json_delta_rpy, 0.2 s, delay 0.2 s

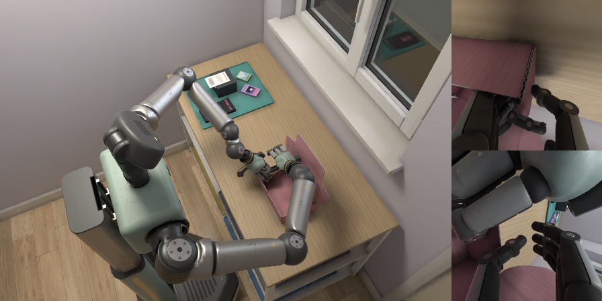R 590 145 860, 0 82 -58, -12 57 81, 8, tips 0 -9 142, 23 17 146, 0 17 147, -23 17 147. L 548 109 805, 57 -26 -78, 14 97 -21, 12, tips 0 15 143, 23 -18 146, 0 -15 146, -23 -12 144. Base. Camera 140 -598 2202, 16 53 -83, 92 -39 -7

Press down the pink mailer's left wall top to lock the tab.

{"right": {"position": {"x": -0.4, "y": -0.4, "z": -1.2}, "grip": 0.26, "thumb": {"thumb_x": 0.0, "thumb_y": -3.8, "thumb_z": 0.9}}, "left": {"grip": 0.00, "ring": {"ring_x": 0.0, "ring_y": 0.6, "ring_z": 1.0}}}
